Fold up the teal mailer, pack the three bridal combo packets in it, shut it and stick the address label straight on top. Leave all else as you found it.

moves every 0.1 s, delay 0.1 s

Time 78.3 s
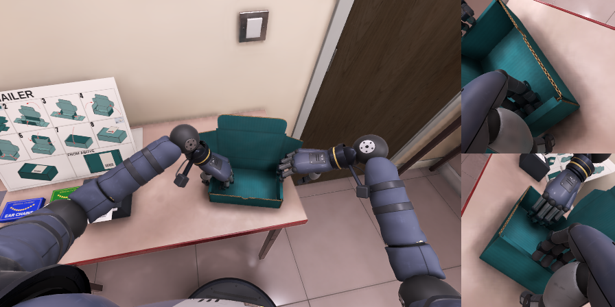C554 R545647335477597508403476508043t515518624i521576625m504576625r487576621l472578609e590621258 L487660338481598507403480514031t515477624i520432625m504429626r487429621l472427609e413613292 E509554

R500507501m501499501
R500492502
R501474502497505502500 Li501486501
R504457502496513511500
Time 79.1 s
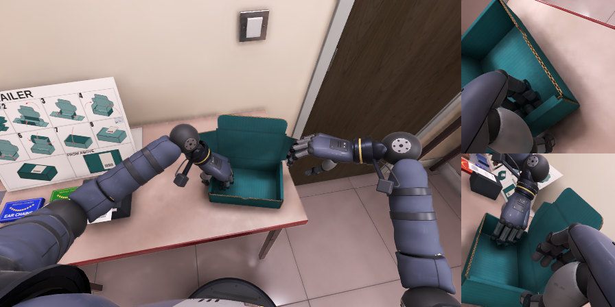C554 R547627335454589509419454537042t515518624i521575626m505575626r487576621l472578609e590623253 L486660337481598507403480514031t515477624i521431625m504430625r487429621l472427609e412613291 E509554

R507471501493522523500e482512477 Li500485502
R507471502493522523500
R505474514494519521500
R503480531496516517500 Li500485502
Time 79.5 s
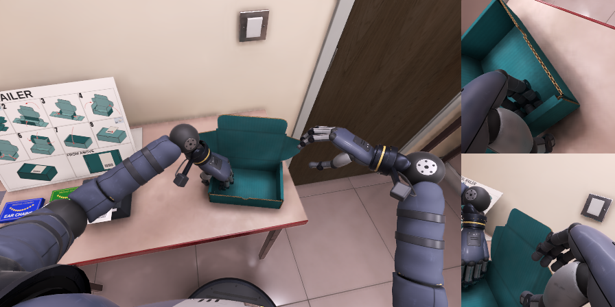C554 R549614335432570520454437563042t515518624i521576626m505575626r487576621l472578609e583628243 L486660337481598507403480514032t515477624i521430625m504430625r487429621l472427609e413613291 E509554

R494488543497510511500
R481497546e498494530
R465502537500501501500e501494523 Li501484502
R452505522e497498511
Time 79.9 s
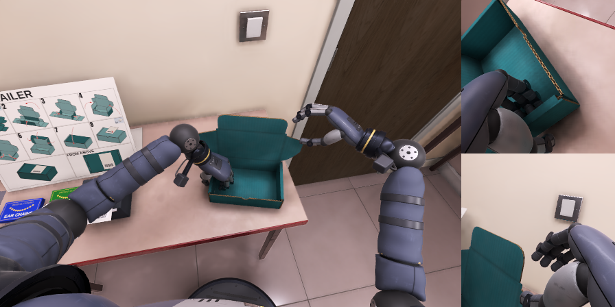C554 R544609352426561526471434570042t515518624i521576626m505575626r487576621l472578609e578627252 L487660337481598507403480514032t515477624i521430625m504430625r487429621l472427609e413613291 E509554

R458506508508498500500e498501500
R478506499519495500500e499502494 Li500483503
R496508497527493500500e500502493
R501509497529492501500e499501498
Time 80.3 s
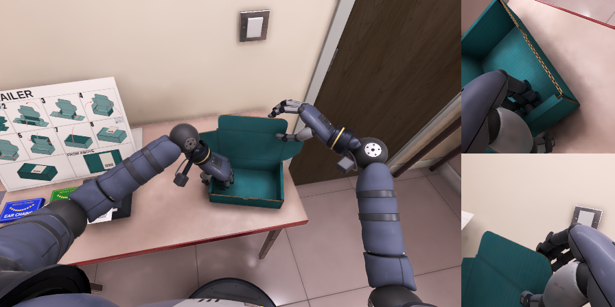C554 R531610355424556533468423555042t515518624i521576626m505575626r487576621l472578609e578627254 L487660337481598507403481514032t515477624i521430626m504430625r487429621l472427609e413613291 E509554

R501509496532489500500e501498506 Li500483501
R500509494536484497500e500495517
R500512493536482495500i500497499e506491524
R499516494532483494500t494500500i500495499e507489526
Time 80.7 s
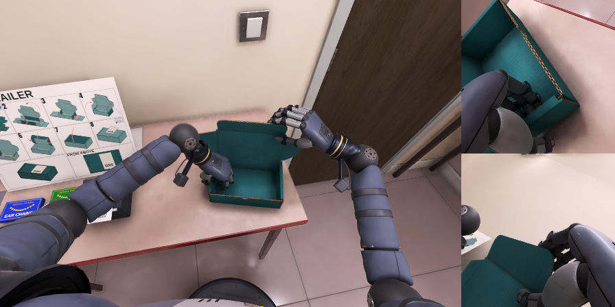C554 R530612353417538542461408507044t520519624i521580626m505575626r487576621l472578609e577626256 L487660338481598507403480514031t515477624i521431626m504430625r487429621l472427609e413613292 E509554

R500520496524486493500t494500500i500497499m499499499r500497500l500497500 Li500482500
R500523498516491494500t495504500i501494500m499497499r500496500l500496500
R500524501t497508499i501489500m500497499r500501500l500501500
R500523502500499498500t498511498i501485499m500496499r500498500l501498500
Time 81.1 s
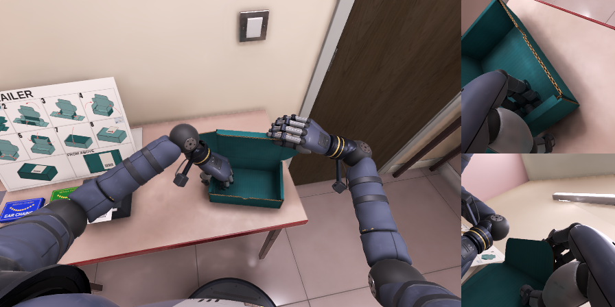C554 R530618350413531539457414472038t518526623i520585625m504573625r487573621l472575609e579623265 L486660338481598507403480514032t515477624i521430625m504430625r487429621l472427609e413613292 E509554

R499517502497500499500t499505498i501486499
R500511502t498488502i501491500m500503501r500502500l500502500 Li501483502
R505500502497501499500i500492500m501503501l500504500
R512488501496501499500t499488502i500491500
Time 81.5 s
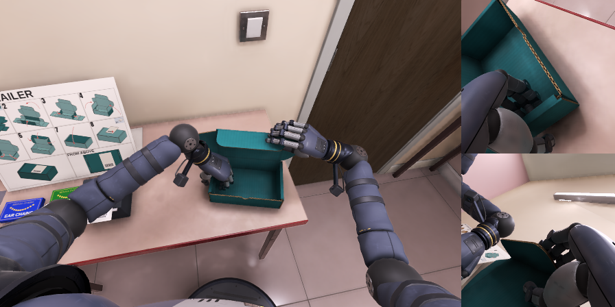C554 R530622350413531538457413474037t516526623i521581626m503575625r487574621l472576609e578623265 L486660338481598507403480514032t515477624i521430625m504430625r487429621l472427609e413613292 E509554

R526481500490505502500t499494500i500490499
R542481499482510504500t498496500i500491499
R553491497482510504500t498497500m500499500e527498477
R555505496490506502500
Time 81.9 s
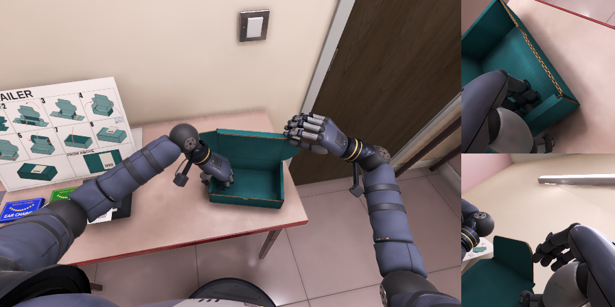C554 R540615349415534541459410490041t516518624i521573625m504576626r487576621l473578609e584623259 L487660337481598507403481514032t515477624i521430625m504430625r487429621l472427609e413613291 E509554

R548517497493508499500t500501500i500503500
R536523498491514496500t500501500i500505500
R522524498488519494500
R511523499487522493500
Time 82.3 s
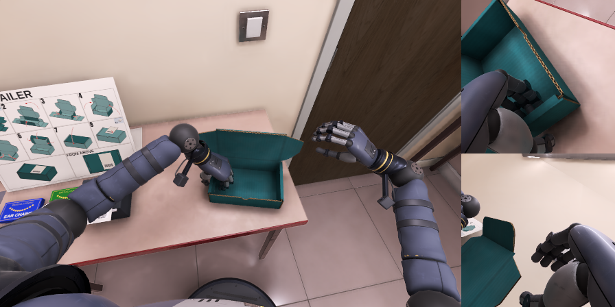C554 R560620348422541547458410509041t515518624i521573625m504575625r487576621l473578609e591622250 L486660337481598506403480514032t515477624i521430625m504430625r487429621l472427609e412613291 E509554

R503522501486523493500 Li500482502
R500521502486523493500e502502463
R498520502486523493500
R499520502486523493500 Li500482501
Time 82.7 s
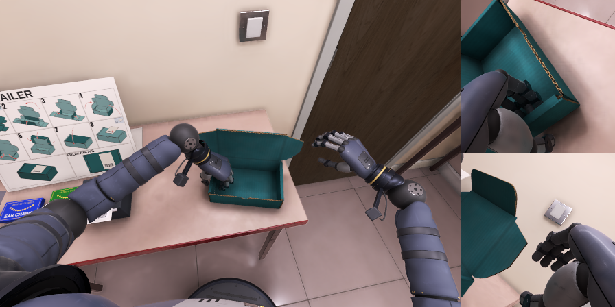C554 R564631348448561560458421544042t515518624i521575625m504575625r487576621l473578609e592624235 L487660337481598507403480514032t515477624i521430626m504430625r487429621l472427609e413613291 E509554

R499517502489520494500
R499513502492516495500
R499508503495510497500
Li500481501
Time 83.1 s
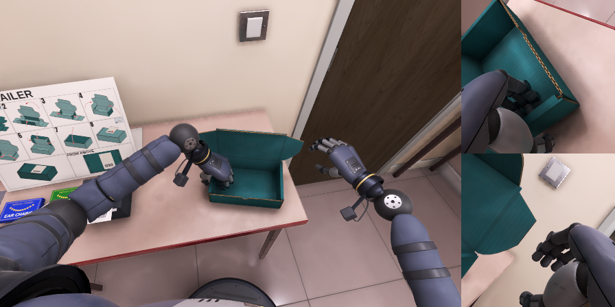C554 R564638348470574561467432566042t515518624i521575625m504575625r487576621l473578609e597622226 L486660337481598507403480514032t515477624i521430626m504430625r487429621l472427609e413613291 E509554

hold
hold
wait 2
R502502501
hold
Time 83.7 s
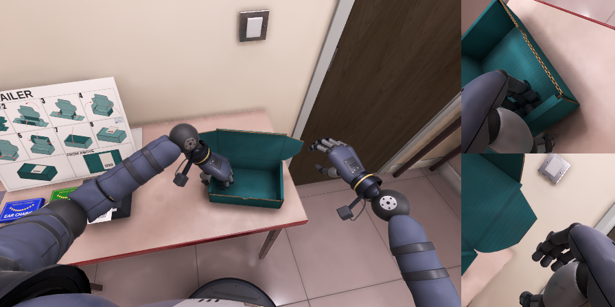C554 R564638348471574561468433567042t515518624i521575625m504575625r487576621l473578609e597622226 L486660337481598507403480514032t515477624i521430625m504430625r487429621l472427609e413613291 E509554

hold
R500502503 Lt500501500i500480501m500499501r500499500l501499500
R494504507 Lt500505500i500475499m500495500r500495500l501495500
R486507512 Li500474499
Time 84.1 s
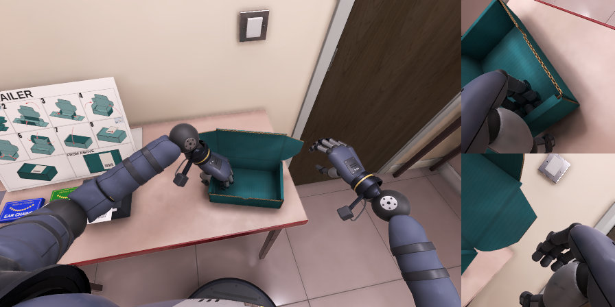C554 R564639349471574561468433567042t515518624i521575625m504575625r487576621l473578609e597622226 L486660337481598507403480514033t515477624i521430625m504429625r487428621l472427610e413613291 E509554

R482506511 Li500474499
R482503507 Li500474500
R484501500500499500500 Lm499499501
R487501495 Li499474500
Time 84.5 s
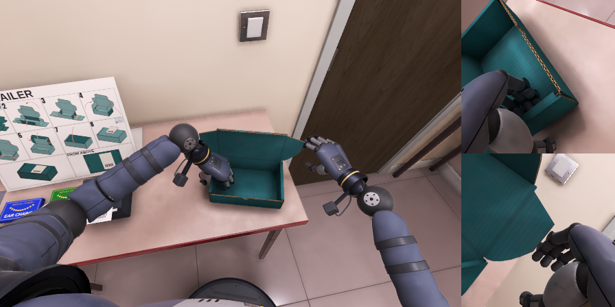C554 R557640352471574561467433566042t515518624i521575625m504575625r487576621l473578609e593624230 L486660337481598507403480514040t515481624i521427624m504425625r487424621l473423610e413613291 E509554

R489501490 Lm499499501
R489501488 Li500476500
R487501487i501501501 Li501478500
R485501486i502501501 Li501479500m501500500
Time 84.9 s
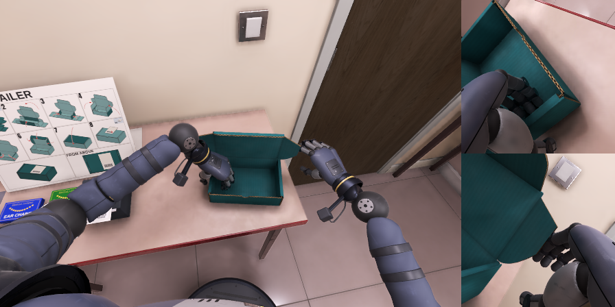C554 R552640347470574561467433566042t515518624i520575625m504575625r487576621l473578609e589625226 L486659338481598507403481514043t515482624i520422625m503424626r487424621l473423610e412613291 E509554

R484501483 Li501480500
R483502482 Li501482500
R480501485
R478500490 Li502483500
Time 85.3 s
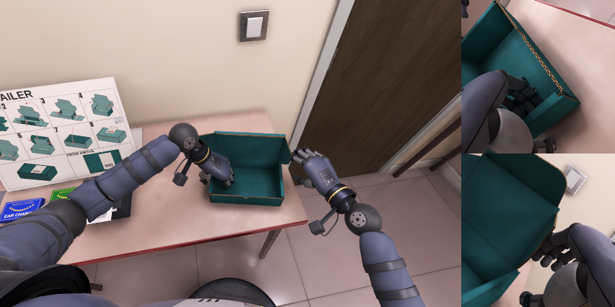C554 R546640340470574560467433566042t515518624i521575626m504575625r487576621l473578609e585626219 L486659338482598507403481514044t515482624i520421625m504424626r487424621l473423610e412613291 E509554

R475500497 Li502484501
R478501503
R500501501 Li501485501
R525502497e525492495
